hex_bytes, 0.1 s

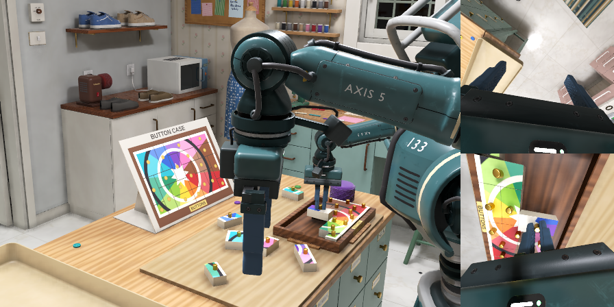R 292 627 1508, 0 100 0, -99 0 17, 10. L 39 279 564, 0 100 0, -14 0 -99, 110. Base. Camera 1569, 1 30 96, 100 -2 0

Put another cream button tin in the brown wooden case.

7F97E9853800800800FEE800800800800800800000800800800
